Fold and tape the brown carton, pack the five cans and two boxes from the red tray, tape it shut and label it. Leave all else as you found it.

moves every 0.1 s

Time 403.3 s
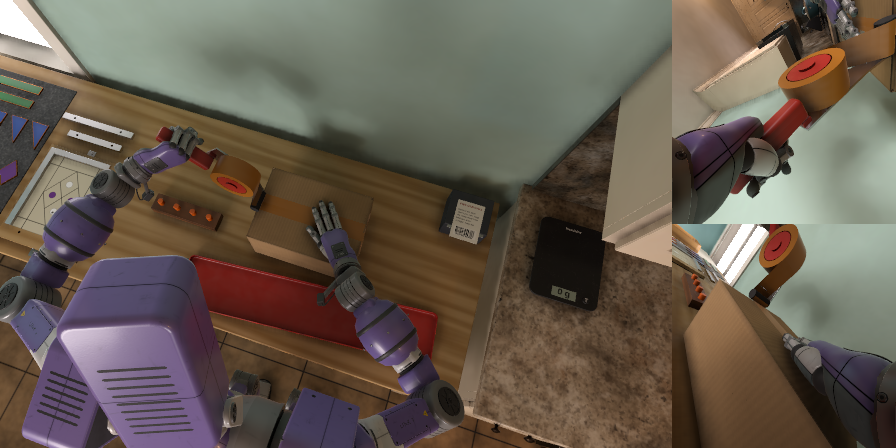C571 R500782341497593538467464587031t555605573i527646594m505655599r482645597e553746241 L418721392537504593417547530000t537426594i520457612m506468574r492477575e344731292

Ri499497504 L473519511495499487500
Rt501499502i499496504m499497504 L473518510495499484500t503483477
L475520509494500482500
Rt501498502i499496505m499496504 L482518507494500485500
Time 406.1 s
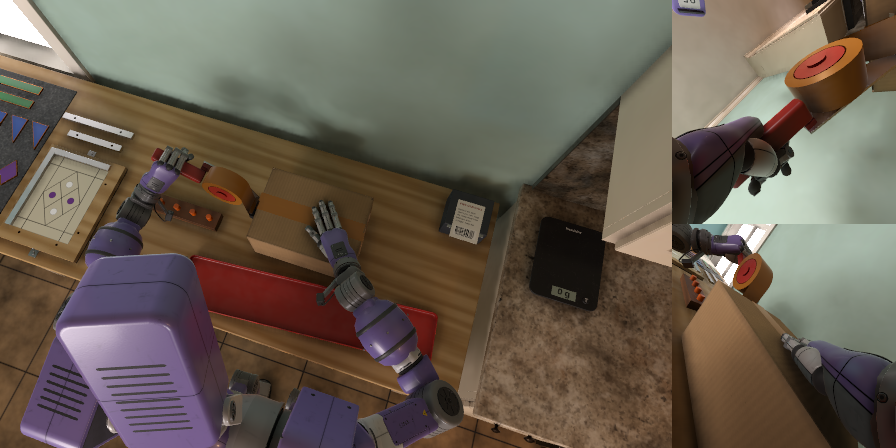C571 R500781341497592539467463587030t557604574i527644596m504654600r482645597e553747240 L405752397535499594446581522000t538426594i520458611m505467573r492474579e361753289

Rt500499501m501497501 L503500500498499497500
Rt500499502i499494507m501498501
Rt499499502i499493507 L504498500498499498500
Rm500499502 L510489498501499504500
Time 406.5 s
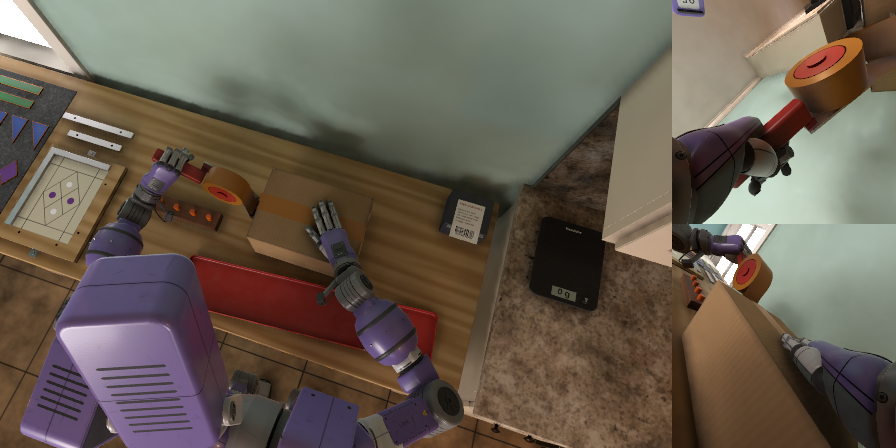C571 R500781341497592538467463587030t557604574i527644596m504653600r482645597e553746240 L405752397535499594445581521000t538427594i520458611m505467573r492474579e361753288

Rt498499502i499493508 L516479496503499511500
Ri499493508m501499503 L518473495504500515500
Rm501498503 L514470496504500515500
R502507499t500499502m501498503 L502462500504500515500
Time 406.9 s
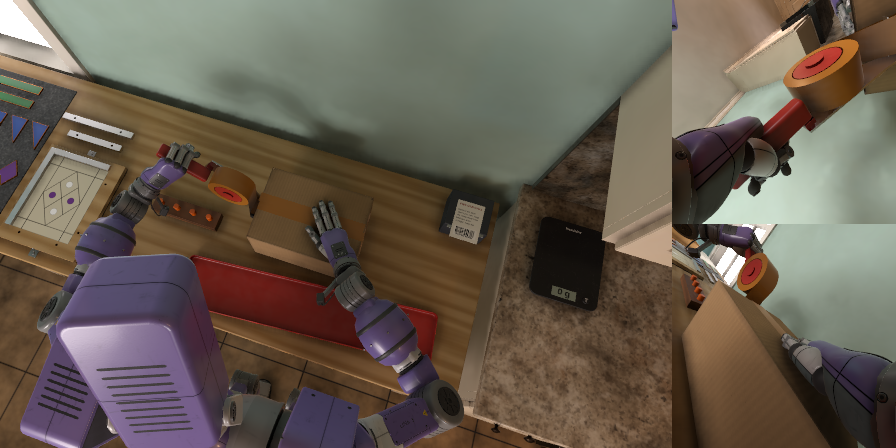C571 R500781341497592538467463587030t556603574i527644596m504653601r482645597e553746240 L412742395535500594429565527000t538426594i520458612m505467573r492475577e354748288

R503504499t501499502i499492508m501498503 L490453504504500515500
R505496499496500498500m500496505 L489447504503500512500t504481474
R507487498497499498500t498500502i499492508m500497504 L496445502502500508500
R511478497497498499500t497501500m500497504 L504444499501500505500
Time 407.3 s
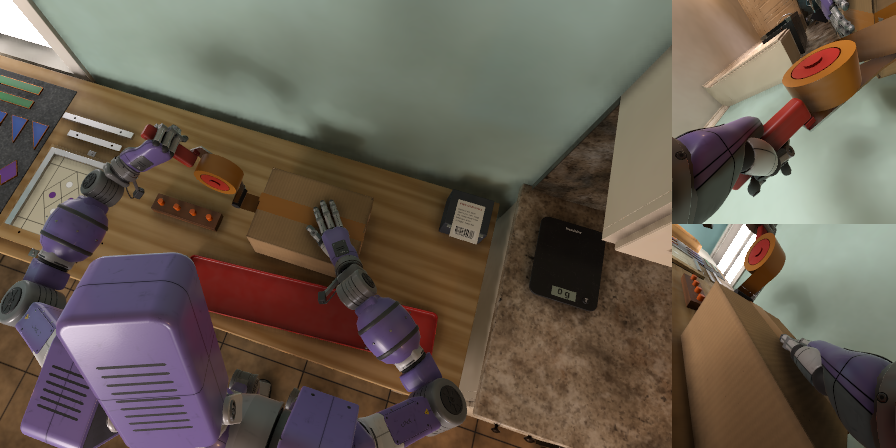C571 R501779341498593537466465587027t557603576i526639601m505650605r482645597e555744241 L409721396535500594418548530000t539426594i520458612m505467573r492475577e343732291

R515472497498497500500t498501499i500498502m500502498e518473502 L509446497501500504500
R524470496497496501500i500505495m500503497 L513449495
R534472495496495502500i501507494 L517453494500500501500
R543474494495495503500i500506494 L521457492
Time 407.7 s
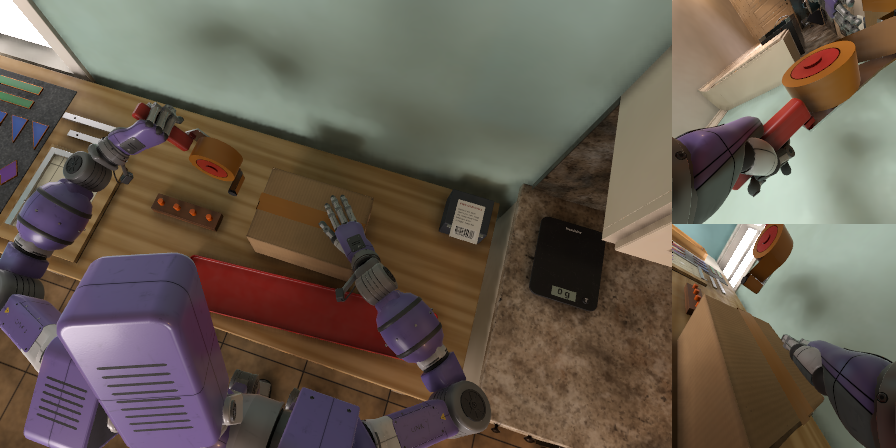C571 R509768340496594533462467587027t555604575i526639601m505652603r482645597e564731240 L413703395535500594416544531000t539426594i520457612m505467573r492475577e340719294

R546473493494495504500 L523458492499500499500
R539472492494493503500 L520464490497499495500
R523474491494491501500i500499500 L515475489494497492500
R495475489494486496500i500499500 L513493488487494489500
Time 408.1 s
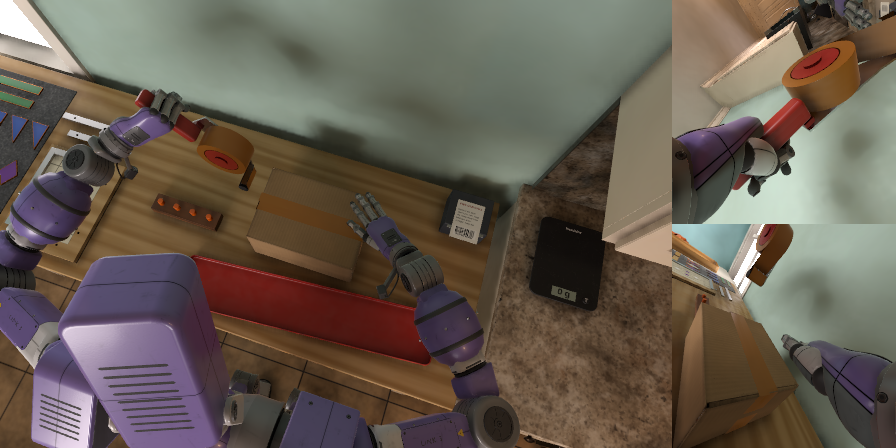C571 R526756336489596524454474585028t555604575i526641601m505653602r482645597e570718235 L422686390532502595417548528000t539426594i520457612m505467573r492475577e339712297

R471475487494482493500i500499500 L514510489481491489500
R466479488494483493500i501504495 L517526491480491498500e500490503
R474484490496487495500 L518533494482493510500e502482508
R479487491497489496500 L517538495482495519500e505480512
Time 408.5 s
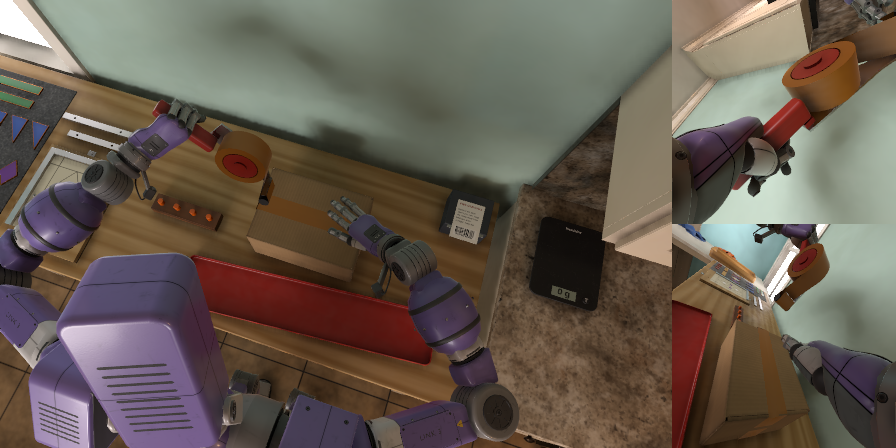C571 R515747331494599515434485573028t555604575i526639602m505653602r482645597e569715242 L428695387520525595415552504000t539426594i520457612m505467573r492475577e339708298

R480487491497489497500 L517542493481496523500e510485517
R479486491497489497500 L517541489480497525500
R477485491497488497500i500503496 L516538487479497525500
R475482490497486496500 L519533483478497524500
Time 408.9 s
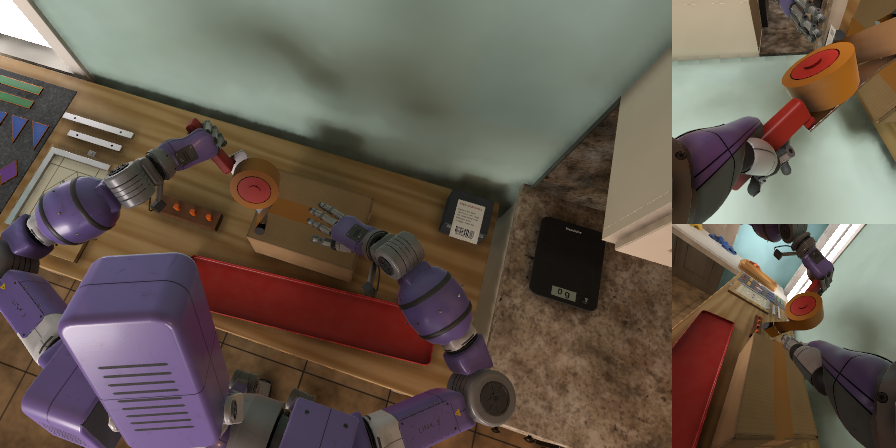C571 R508742327496599511423490564028t555604575i526640601m505653602r482645597e567714249 L434711384503549587403522491000t539426594i520457612m505467573r492476577e346704307

R473481489497484496500 L522531480476498523500
R471479488497483497500 L525528477474500521500
R468478487497482498500 L528528474471502519500
R467478488497482498500 L529530472470504515500
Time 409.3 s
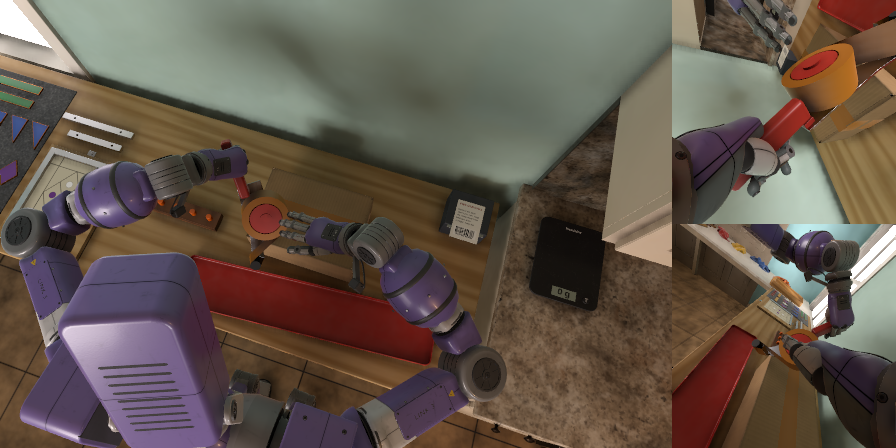C571 R494733321500600506409497541028t555604575i526640601m505653602r482645597e563711260 L444728373479575563402481490000t539426594i520457612m505467573r492476576e363703321

R467478488497482498500e484487530 L527532471470507512500
R467479489497482499500 L523537472470510509500
R468481490497482500500 L517541474470513506500
R471485491497484500500 L515541477471514499500
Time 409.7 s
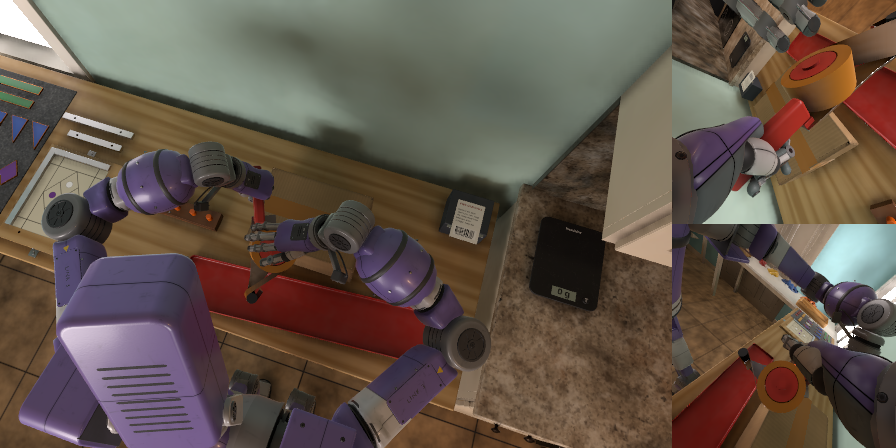C571 R481724316501600502401501515028t555604575i526640601m505653602r482645597e556706272 L453744360472591532407466515000t539426594i520457612m506467573r492476576e377706328

R475487493498487500500 L517534479474512491500
R479490494499489501500 L524526480476510483500
R484493496499492501500 L530515481478508477500
R490495498500495501500 L525507486484505481500
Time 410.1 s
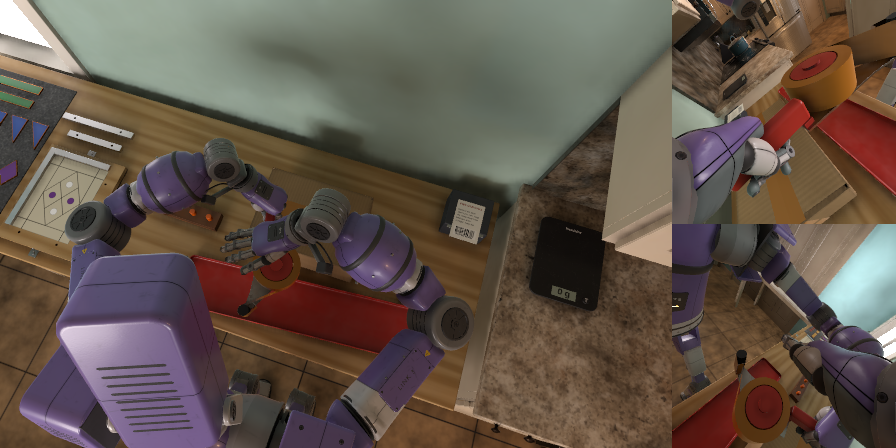C571 R472719314500600500400500499028t555604575i526640601m505653602r482645597e549704280 L464756350495600503408494538000t539426594i520457612m505467573r492476576e382717327

L512502493492502490500
hold
hold
hold
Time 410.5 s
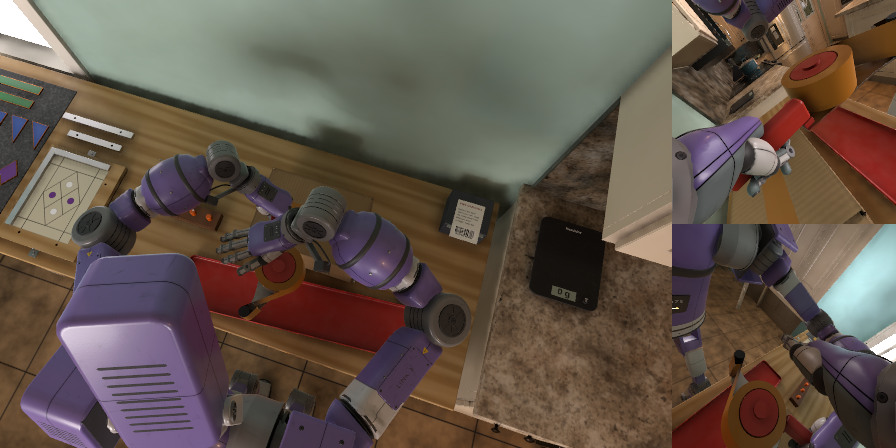C571 R471719314500600500400500497028t555604575i526640601m505653602r482645597e549704281 L467757348503600498408504539000t539426594i520457612m505467573r492476576e382720326

hold
L500499500498500501500
L499499498
hold
hold
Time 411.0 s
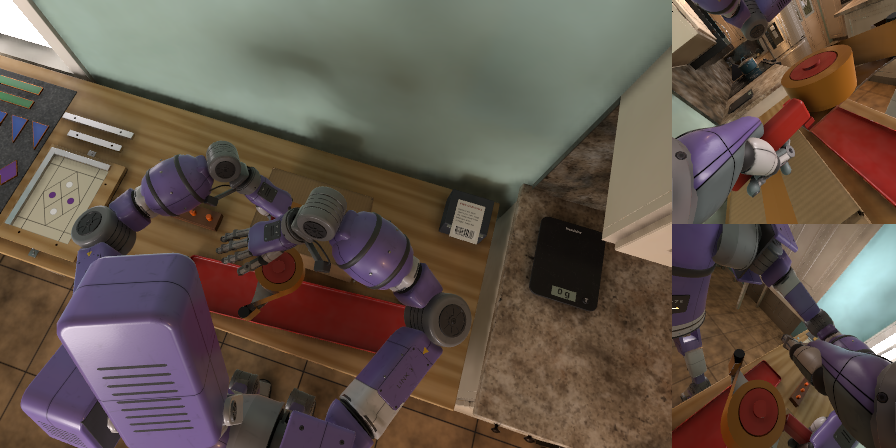C571 R471719314500600500400500497028t555604575i526640601m505653602r482645597e549704281 L467757348502600498408503539000t539426594i520457612m505467573r492476576e382720326

hold
Rt501500500
Rt516489504m500499501
Rt530460518i498496502m499496502r501498502 L500498500498500500500
Rt520427533i496493504m499486506r503493505
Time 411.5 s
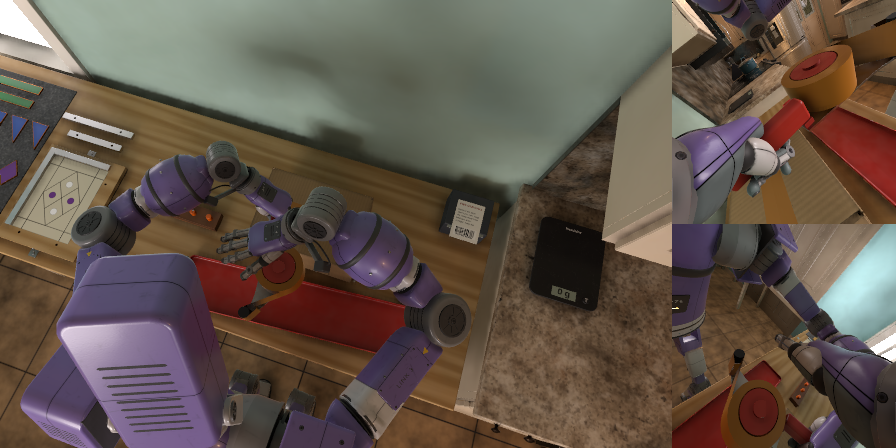C571 R471719314500600500400500497039t571591581i526640601m505651604r483644598e549704281 L467757348502600498408503539000t539426594i520457612m505467573r492476576e382720326

Rt484403537i495490506m499480505r504492505
Rt440402518m500487501r504492503
Rt438430498m500494499
Rt458463488m500497499r501495501
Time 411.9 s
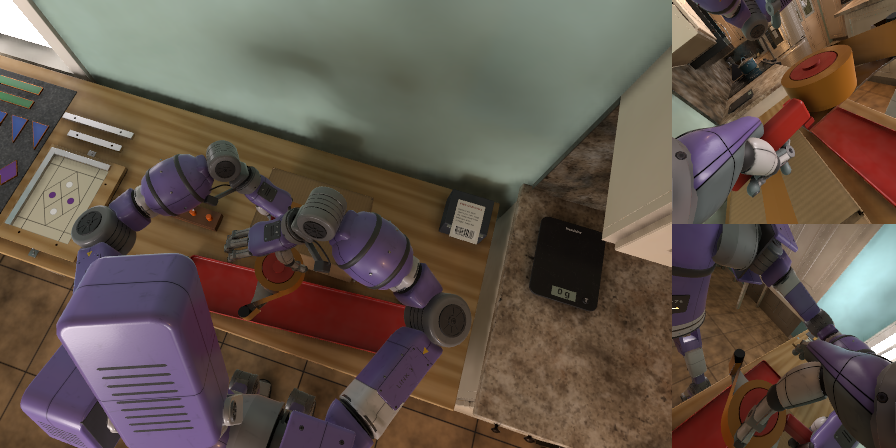C571 R471719314500600500400500497096t532478615i521631607m504633608r487634603e549704281 L467756348502600497408503539000t539426594i520457612m505467573r492476576e382720326

Rt483486491i500499500r500497501
Rt496495495
R500503499t498502501i500495504m500497503r500496504
R500517499500499499500t499509507i500490509m500491508r500491508
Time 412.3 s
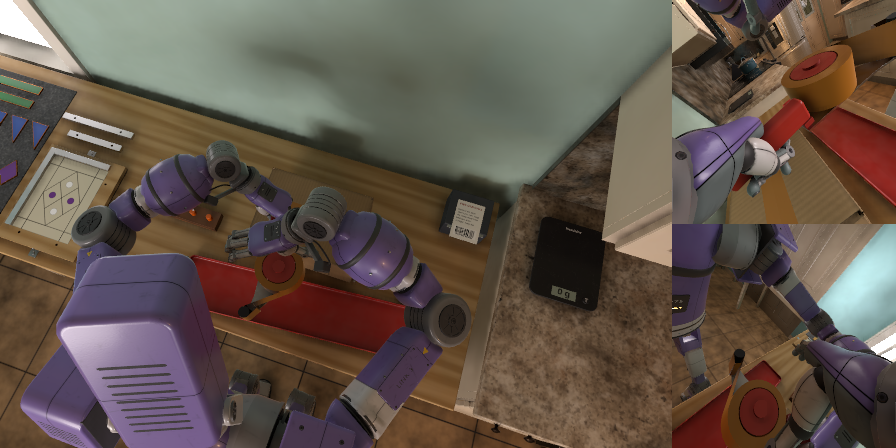C571 R471719314500600500400500497096t516464607i521629608m504630608r487630605e549704281 L467756348502600497408503539000t539426594i520457612m505467573r492476576e382720326

R500530499501498498500t499512509i500488510m500489510r500488510
R501533499501498497500t500510507i500494504m500493506r500494504
R501530498501499498500i500496503m500495504r500495504
R500525499501499499500t500500501i500496502m500499500e504510494
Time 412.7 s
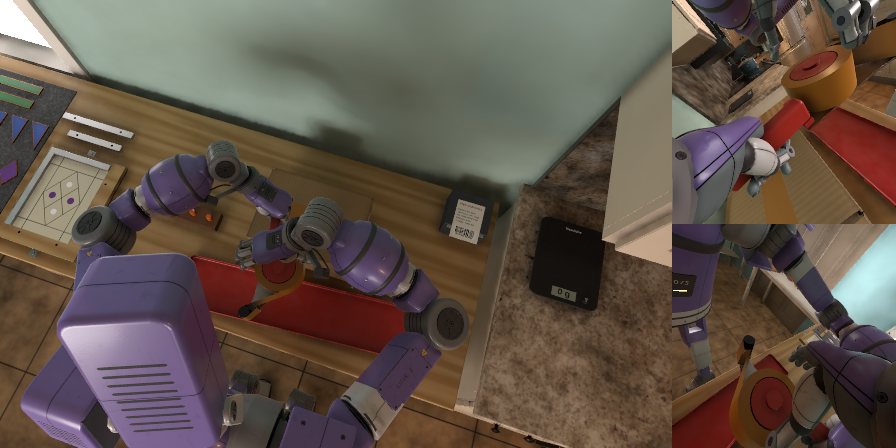C571 R471732313503600501400503495096t515476616i521619616m504620618r487620613e549711279 L467756348502600497408503539000t539426594i520457612m505467573r492476576e382720326

R500521499t500509504i500488505m500495501 Le499497501
R500518500t500497498i500499500m500499501
R500515500t500499500m500501500
R500509500t500508502i500497501m500496501
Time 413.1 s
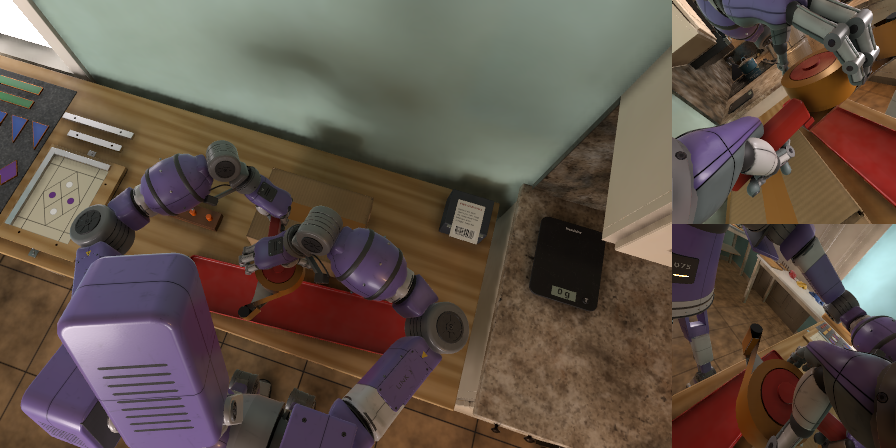C571 R471740313503600502400503494096t515477617i521614618m504617619r487618615e550714277 L467756348502600497408503539000t539426594i520457612m505467573r492476576e382719326

Rt500499499i500502499m500500501
Rt500497498i500503499m500501500
Rt500494498
Rt500501501i500499501m500496502r500495503
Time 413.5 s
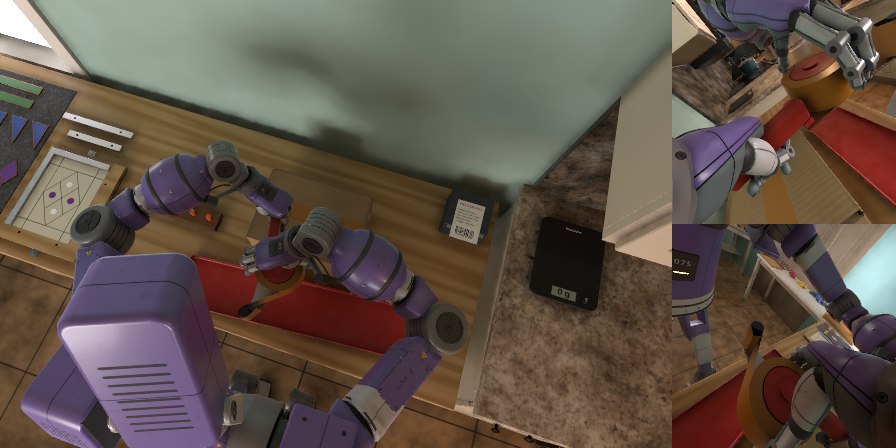C571 R471741313503600502400503494096t515477617i521616618m504618619r487618615e550715277 L467756348502600497408503539000t539426594i520457612m505467573r492476576e382719326

Rt500504502i500495503m500495503r500493504
Rt500505503m500495503
Ri500496503m500495503r500494503
Rt500502501i500496503m500495503r500495503
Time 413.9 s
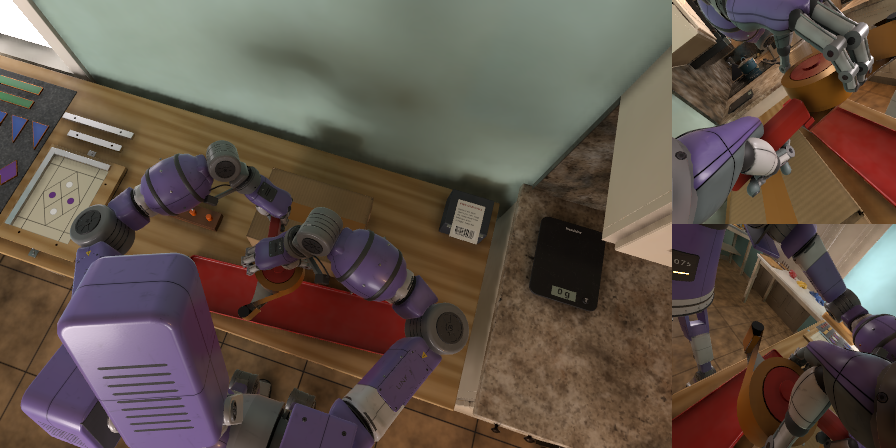C571 R471741313503600502400503494096t515481620i521612621m504612622r488611620e550715277 L467756348502600498408503539000t539426594i520457612m505467573r492476576e382719326

Rt500497498i500495503m500495503r500495502
Ri500499501m500495502r500495501
Ri500499500m500495501r500495500
Rm500495500r500495500
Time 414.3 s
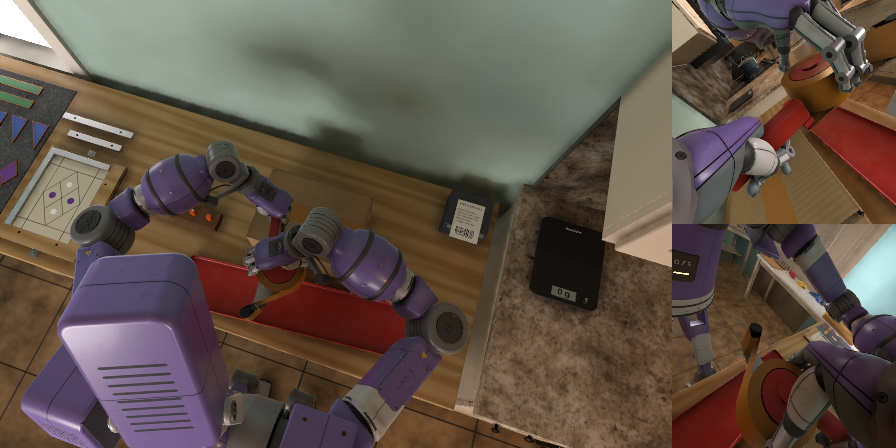C571 R471741313503600502400503494096t515478618i521611622m504605625r488604622e550715277 L467757348502600498408503539000t539426594i520457612m506468573r492476575e382719326

Rm500495500r500495500
Rm500495500r500495500
Rm500495500r500495500
Rt500510503i500493502m500497500r500501500
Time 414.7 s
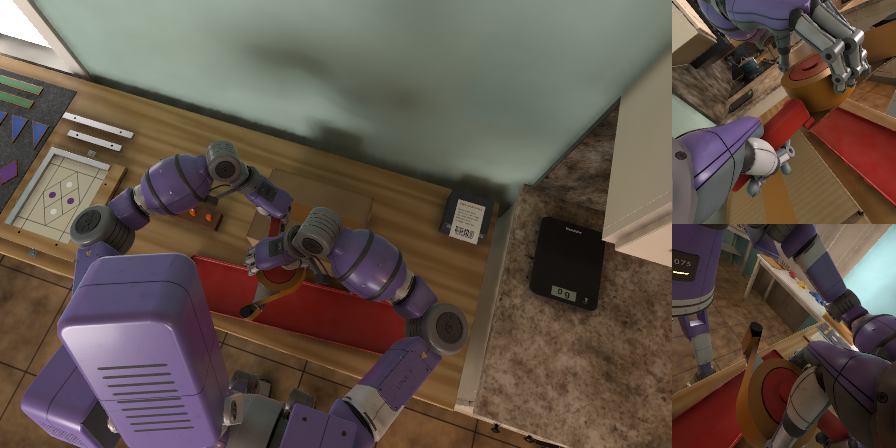C571 R471741313503600502400503494096t515478618i521610622m504601625r488597621e550715277 L467756348502600497408503539000t539426594i520457612m506468573r492476575e382719326

Rt500528507i499483505m500492501
Rt501544506i499474505m500486501
Rt501543503i499474504m500484500
Rt501544503i499472505m500481500r500499500
Rt500543502m501481499
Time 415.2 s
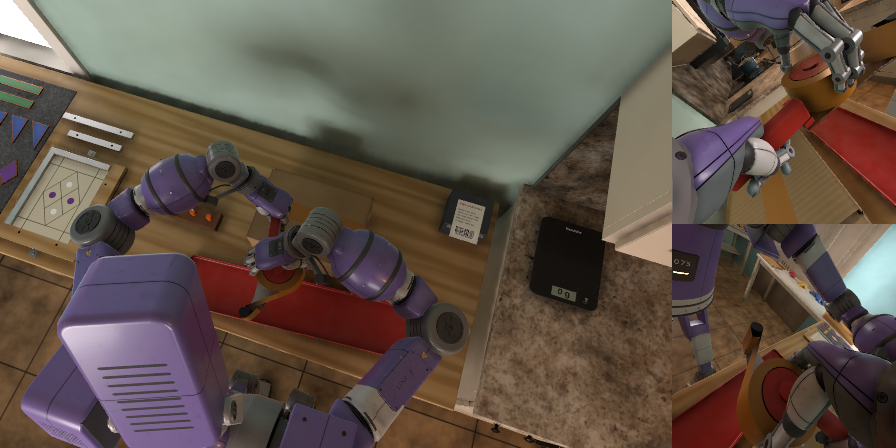C571 R471741313503600502400503494096t516487621i521606623m504601625r488599622e550715277 L467757348502600498408503539000t539426595i520457612m506468573r492476575e382719326

Rt500542502
Ri499471505
hold
L500500499499500500500t504482475i500506497
Rt498540501i498469505m501479499 Lt504484484i500498504m500499503r500501499
Lt501509515i501475515m500491525r499497511
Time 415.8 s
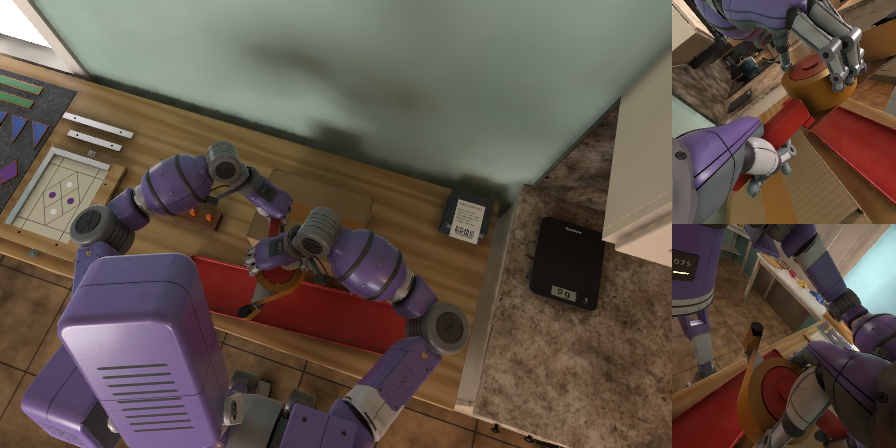C571 R471741313504600502400504494096t517488622i522608623m504603625r488599622e550715277 L467757348502600499408502540000t541426594i520457612m506468573r492476576e382719326

Lt487552533i501451514m499461548r496470540
Rt496539501i499466506m501476500r500492501 Lt477574527i501451506m498440547r495438546
Lt478570512i500467498m499443526r497429530
Lt485543497i500483496m500468505r499451508
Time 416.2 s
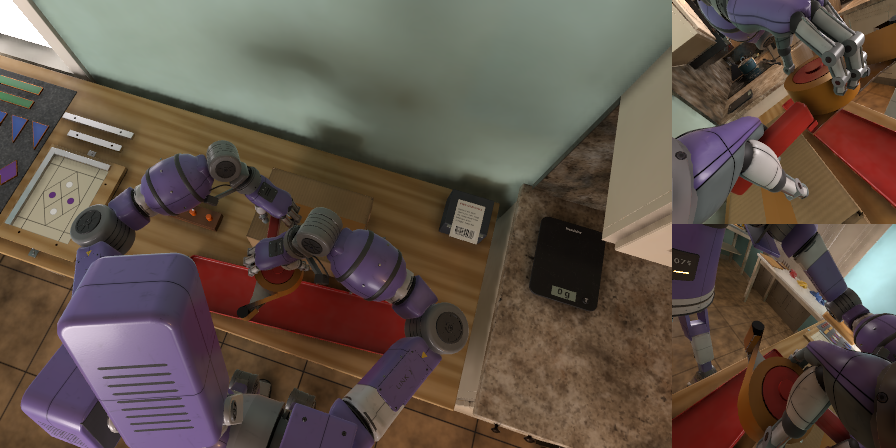C571 R471741313503600502400504494096t517487623i522610622m504604625r487598622e550715277 L467756348502600497408503539070t522493628i521402626m504413626r487421624e382719327

Rt495539501i498465506r501493501 Lt493519496m500480499r501478499
Lt497508498m500489499r500488498
hold
hold
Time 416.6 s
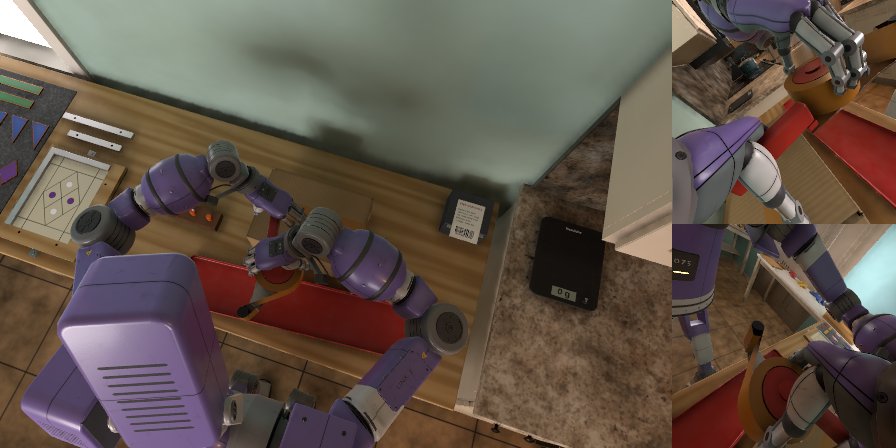C571 R471741313503600502400503494096t516487622i522610622m504604625r487598622e550715277 L467757348502600497408503539096t515512623i521395624m504394625r488395622e382719326

hold
hold
Rt495539501i498464506
hold
hold
Rt495538501
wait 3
Rt495537502
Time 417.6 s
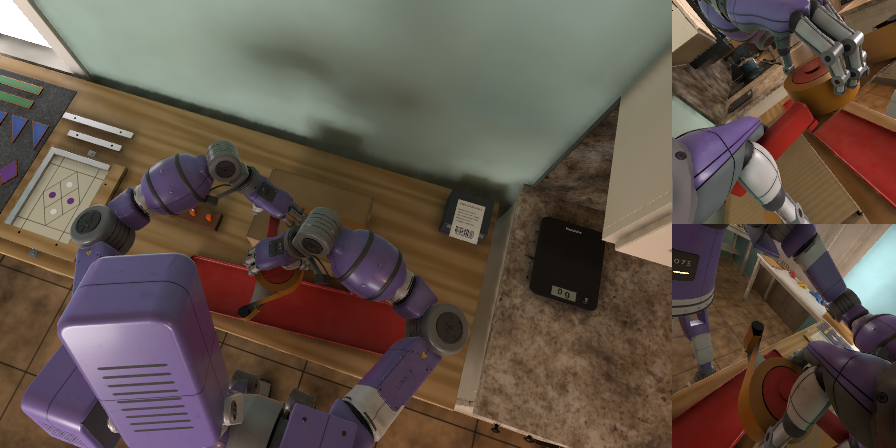C571 R471741313503600502400503494096t515487622i522610622m504604625r487599622e550715277 L467757348502600497408503539096t515512623i521394624m504394625r488393622e382719326

hold
hold
hold
hold
hold
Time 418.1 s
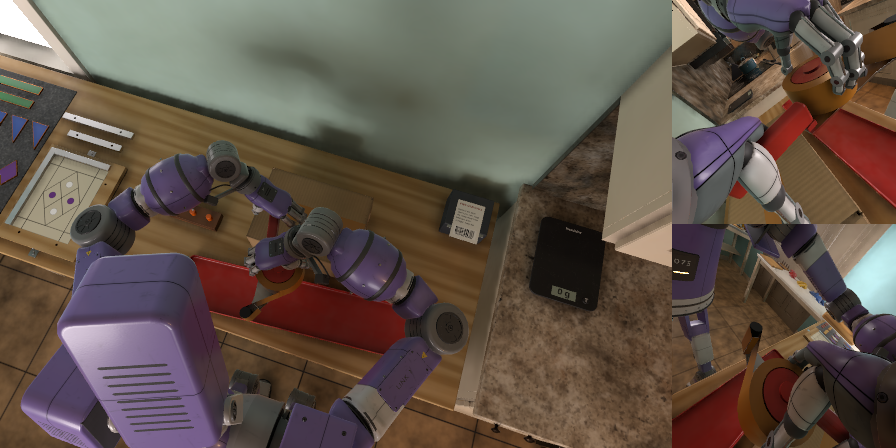C571 R471741313503600502400503494096t512486622i522607623m504602626r487597622e550715277 L467757348502600497408503539096t515512623i521394624m504394625r488393622e382719326

Rt499537502
hold
hold
hold
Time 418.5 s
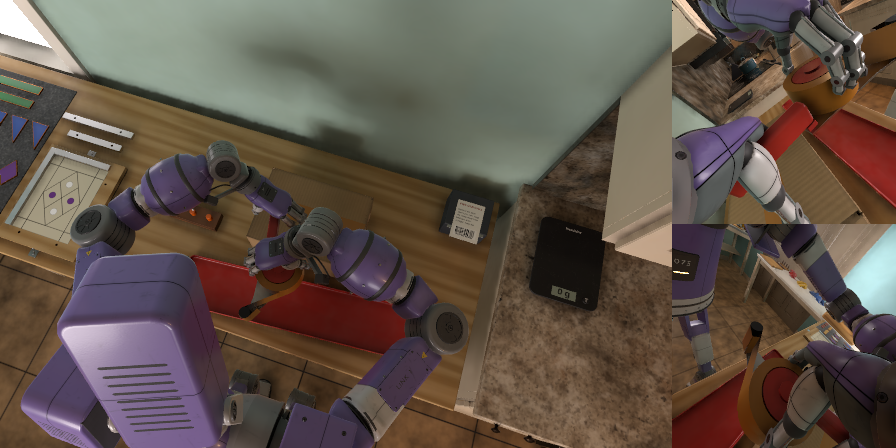C571 R471741313503600502400503494096t514485622i522608623m504603626r487598622e550715277 L467757348502600497408503539096t515512623i521394624m504394625r488393622e382719326

Rt499537502i497466505
hold
hold
hold
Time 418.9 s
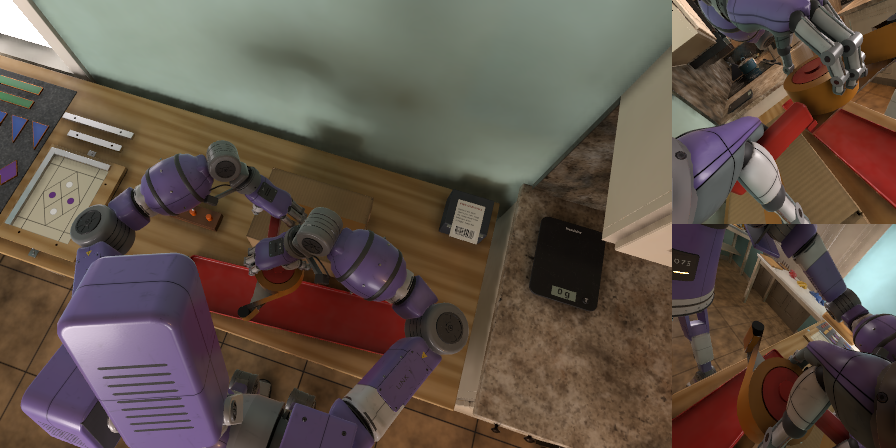C571 R471741313503600502400503494096t516485622i521608623m504603626r487597622e550715277 L467757348502600497408503539096t515512623i521394624m504394625r488393622e382719326

hold
hold
hold
hold
hold
Rt496537502i498464505r502494501
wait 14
Rt495537502i499464505m502476499r501495500
hold
hold
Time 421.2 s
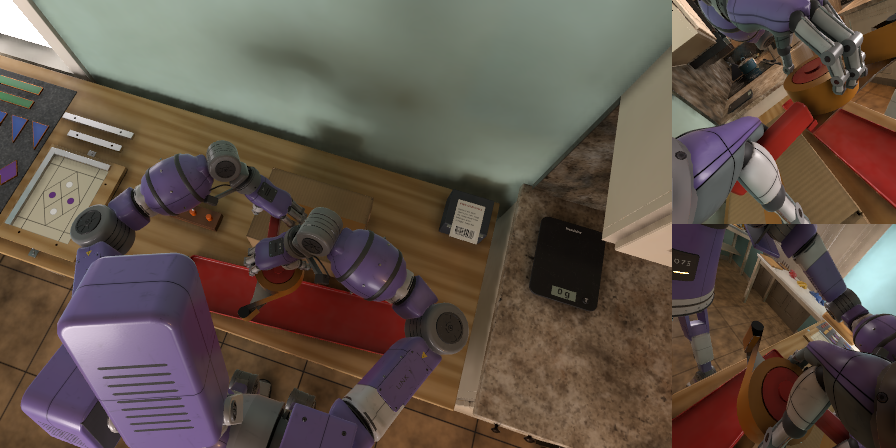C571 R471741313503600502400503494096t515485622i522608623m505603626r488598622e550715277 L467757348502600497408503539096t515512623i521394624m504394625r488393622e382719326

hold
hold
hold
hold
hold
hold
hold
hold
hold
hold
hold
Rt497537502i497464505r501494501
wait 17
Rt498537502i497463505r502495501
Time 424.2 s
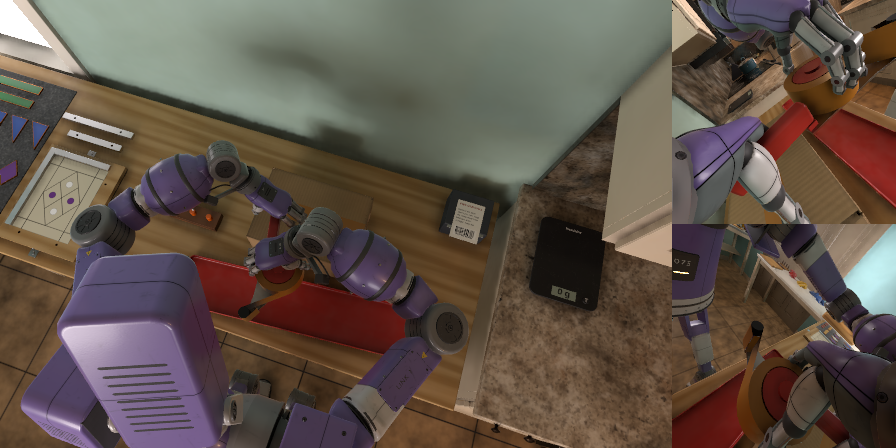C571 R471741313503600502400503494096t515485622i522608623m505603626r488598622e550715277 L467757348502600497408503539096t515512623i521394624m504394625r488393622e382719326

hold
hold
hold
Rm500477500r501496500
hold
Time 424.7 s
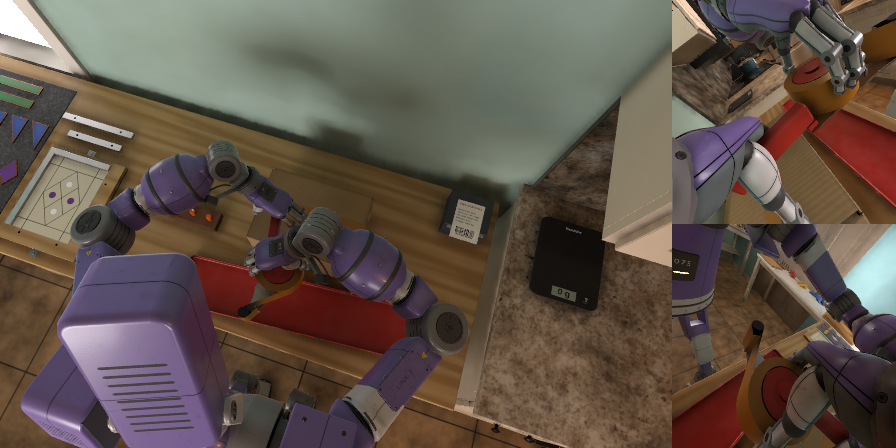C571 R471741313503600502400503494096t516485622i522608623m505603626r488598623e550715277 L467757348502600497408503539096t515512623i521394624m504394625r488393622e382719326

hold
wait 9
Rt496538502i498464505m501476499r501495501
L500490500
L500470500
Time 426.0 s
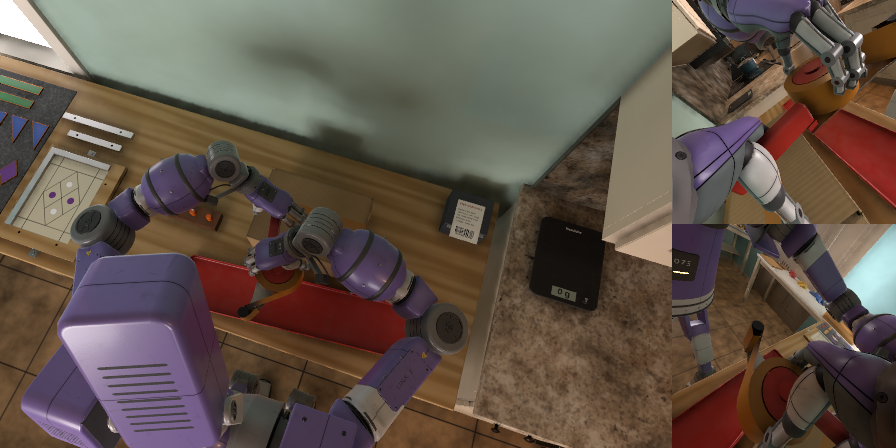C571 R471741313503600502400503494096t516485622i521608623m504603626r488598623e550715277 L467756348502600497408503539096t515512623i521394624m504394625r488393622e382719327

R500501502500502499500 L499453501501498500500
R501505505499506498500 L495451502500496501500
R502510511499512496500 L489457504500492502500
R503515518498519494500 L482464506500487503500e485477499
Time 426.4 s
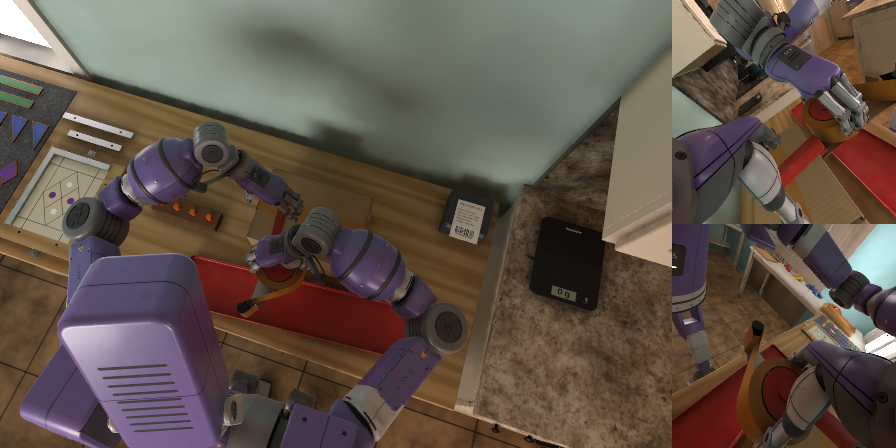C571 R472744316507600500400507503096t516485622i521608623m504603626r488598623e550715277 L465736349501600498406502534096t515512623i521394624m504394625r488393622e381710328

R504515524497524494500 L477471506500483504500
R505512526498525494500 L475477506500483504500
R507508528499526494500 L474481505501483503500
R508503530500526495500 L473483504501482503500
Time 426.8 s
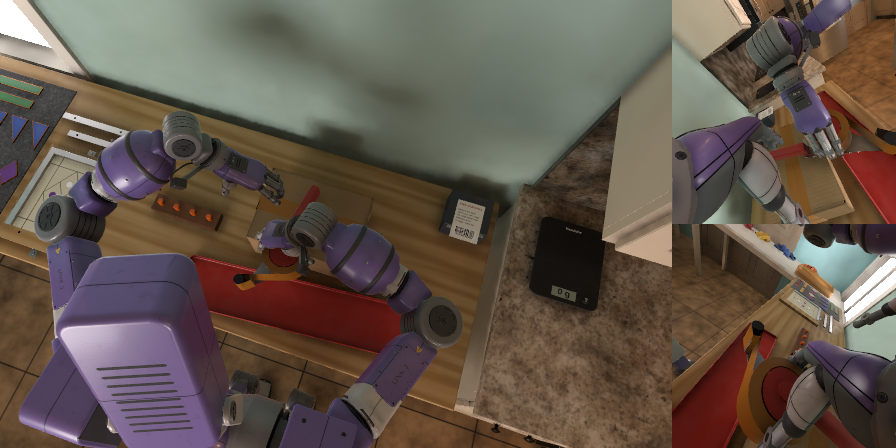C571 R474749324514599493407515533096t516485622i522608623m504603626r488598623e548714279 L456727351497600498401497513096t515512623i521394624m504394625r488393622e372703326

R509500532500527496500 L471486503501482502500
R509499532501526497500 L471489502501482502500
R510497534502526498500 L470490501501482501500
R511496535503527498500 L470491501501482500500
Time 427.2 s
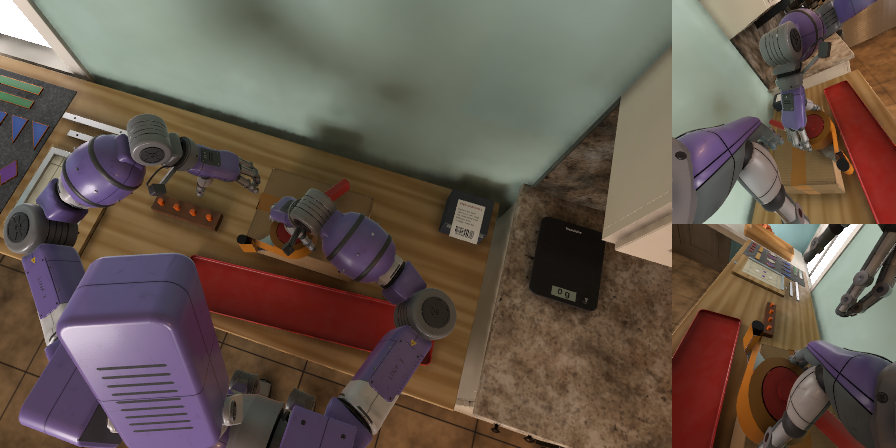C571 R478750340515598487430520569096t516485622i522608623m504603626r488598623e544712283 L442721353494600498402494483096t515512623i521394624m504394625r488393622e361700320

R510495535503527499500e492491510 L471492500501483500500
R510496535504526500500 L471492500501483500500e475493481
R510497536506526501500 L471491500501482499500
R509498536507525501500 L472489500501482498500
